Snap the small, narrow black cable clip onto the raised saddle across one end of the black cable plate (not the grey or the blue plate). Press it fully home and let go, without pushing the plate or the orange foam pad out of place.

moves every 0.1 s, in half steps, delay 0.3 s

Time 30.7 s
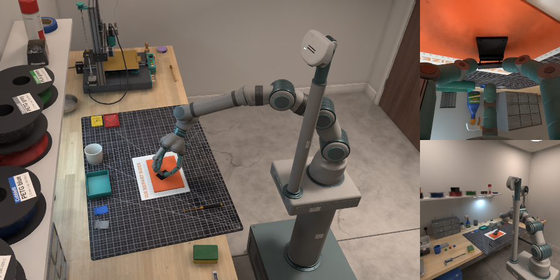C540 R456832589456578455533467412042t500468679i528516679m476514677e580732598

R499506497497502498500
R499506497
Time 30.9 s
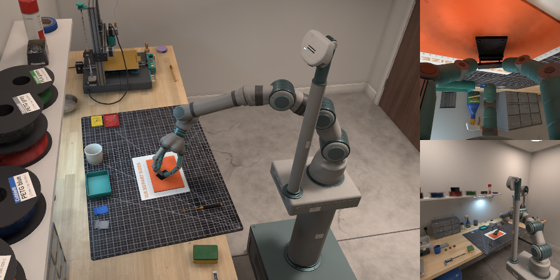C540 R456832589457578454532466412042t500468679i528516679m476514677e580733598

hold
R500502500
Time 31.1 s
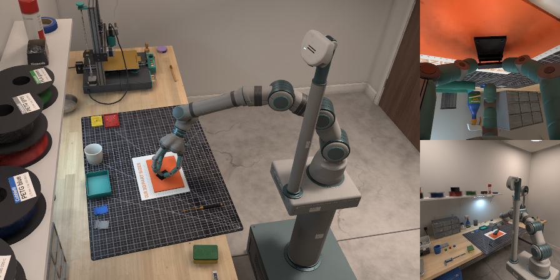C540 R456833589457577453531464412042t500468679i528516679m476514677e579733599

hold
R500500500
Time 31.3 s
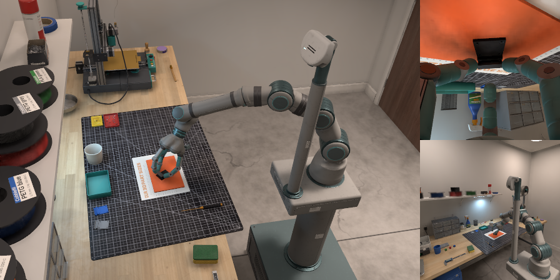C540 R456834588457577453531463412042t500468679i528516679m476514677e579734599

R501500498
hold
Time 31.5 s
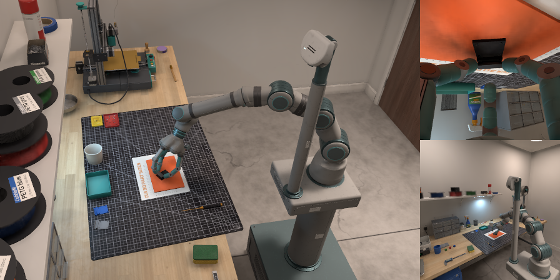C540 R456834588457577453531463412042t500468679i528516679m476514677e579734599

R500500500
R499500502
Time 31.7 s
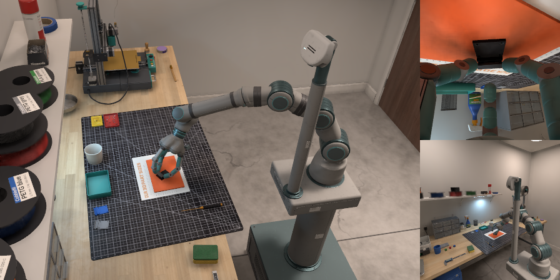C540 R456834588457577453531463412042t500468679i528516679m476514677e579734599

R500502500
hold
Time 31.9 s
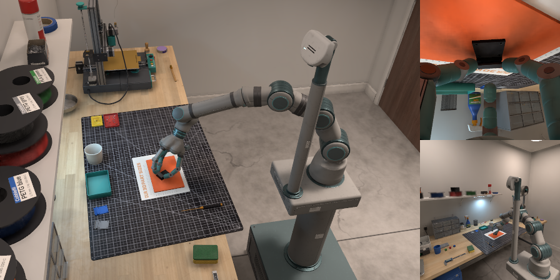C540 R456834588457577453531463412042t500468679i528516679m476514677e579734598

R500500500
hold
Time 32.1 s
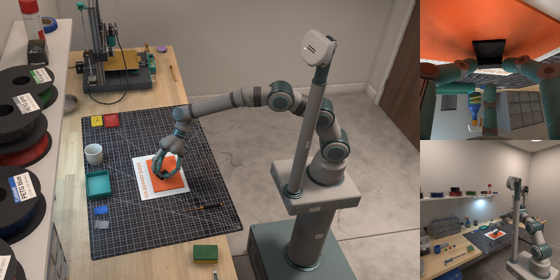C540 R456834588457577453531463412042t500468679i528516679m476514677e579734599

hold
R500500500t500503499i496497498
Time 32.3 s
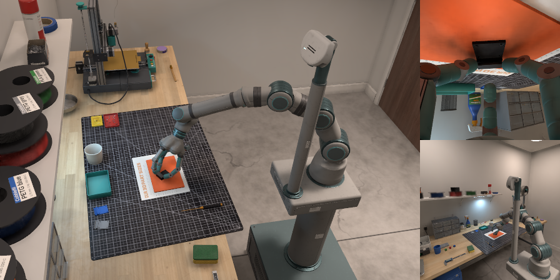C540 R456835588457577453531463412042t500468679i528516679m476514677e579734598

Rt500501500i499499500
R500498500t500499500i501500500m499501500
R500492500t500497500i503501500m497502500
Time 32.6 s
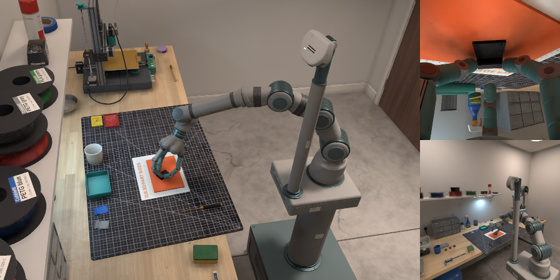C540 R456834588457577453531463412042t500468679i528516679m476514677e579734599

R502484501t500496500i504501500m496502500
R502482501
